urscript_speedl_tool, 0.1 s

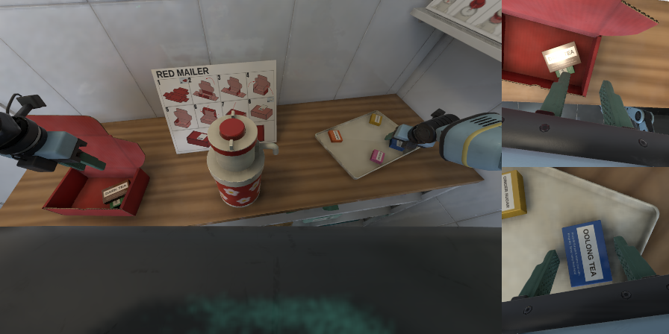R 621 532 471, 28 82 50, 88 -1 -47, 73. L -404 351 230, 0 98 21, 100 -1 0, 40. Base. Head 0 57. Camera 554, 0 84 54, 100 0 0

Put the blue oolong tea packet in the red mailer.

speedl(in_tool([-0.005, -0.002, 0.001, -0.01, 0.01, 0.02]), a=5) # right
rq_move(148) # right
speedl(in_tool([0.000, 0.000, 0.000, 0.00, 0.00, 0.00]), a=5) # left
rq_move(162) # left
set_base([0.000, 0.000, 0.00])
set_head([0.00, 0.00])
